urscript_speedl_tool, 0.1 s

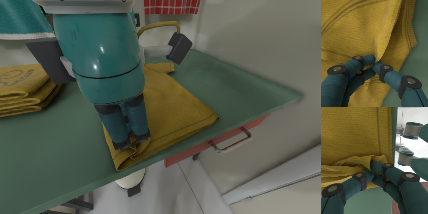R -47 148 104, 0 100 1, 41 0 -91, 0, tips 0 -9 145, 12 2 146, -12 2 146. L -107 140 413, -4 99 10, -39 -11 91, 0, tips 0 5 147, 12 -7 148, -12 -5 146. Base. Head -15 42. Camera 1044, 0 67 74, 100 0 0

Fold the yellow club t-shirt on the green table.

speedl(in_tool([-0.007, 0.002, -0.010, 0.00, 0.00, 0.00]), a=5) # right
rq_move(255) # right
set_thumb([0.000, 0.000, 0.000]) # right
set_index([0.000, 0.000, 0.000]) # right
set_middle([0.000, 0.000, 0.000]) # right
speedl(in_tool([0.027, 0.004, -0.025, -0.05, 0.03, 0.00]), a=5) # left
rq_move(255) # left
set_thumb([0.000, 0.000, 0.000]) # left
set_index([0.000, 0.000, 0.000]) # left
set_middle([0.000, 0.000, 0.000]) # left
set_base([0.000, 0.000, 0.00])
set_head([0.00, 0.00])
